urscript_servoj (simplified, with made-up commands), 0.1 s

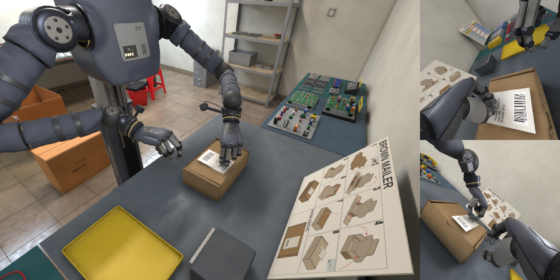R joints 6 55 -56 137 -28 -52 71, 403 -130 129, 47 16 -87, 82 29 49, 17, tips 15 31 125, 24 63 125, 6 62 125, -10 40 66, -21 39 59. L joints 47 28 -67 94 55 -45 -3, 531 -14 91, 9 -15 -98, -50 85 -18, 1, tips 16 -40 123, 23 -56 126, 6 -56 125, -10 -40 66, -21 -40 59. Torso joints 767. Base. Camera 763 -497 557, -43 70 -58, 83 55 5
right: servoj([0.1059, 0.9632, -0.9825, 2.3881, -0.4801, -0.9108, 1.2364])
right: rq_move(210)
right: set_thumb([0.015, 0.031, 0.125])
right: set_index([0.024, 0.063, 0.125])
right: set_middle([0.006, 0.062, 0.125])
right: set_ring([-0.010, 0.040, 0.066])
right: set_little([-0.021, 0.039, 0.059])
left: servoj([0.8153, 0.4911, -1.1688, 1.6382, 0.9597, -0.7775, -0.0574])
left: rq_move(253)
left: set_thumb([0.016, -0.040, 0.123])
left: set_index([0.023, -0.056, 0.126])
left: set_middle([0.006, -0.056, 0.125])
left: set_ring([-0.010, -0.040, 0.066])
left: set_little([-0.021, -0.040, 0.059])
set_torso([0.767])
set_base([0.000, 0.000, 0.0000])

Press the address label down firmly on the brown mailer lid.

right: servoj([0.1155, 1.0251, -0.9648, 2.4088, -0.4150, -0.8834, 1.2420])
right: rq_move(209)
right: set_index([0.024, 0.062, 0.125])
right: set_middle([0.006, 0.062, 0.126])
right: set_ring([-0.010, 0.040, 0.065])
left: servoj([0.7834, 0.5166, -1.1667, 1.7059, 0.9106, -0.7879, -0.0095])
left: rq_move(250)
left: set_thumb([0.018, -0.040, 0.125])
left: set_middle([0.007, -0.055, 0.125])
set_base([0.000, 0.000, 0.0003])
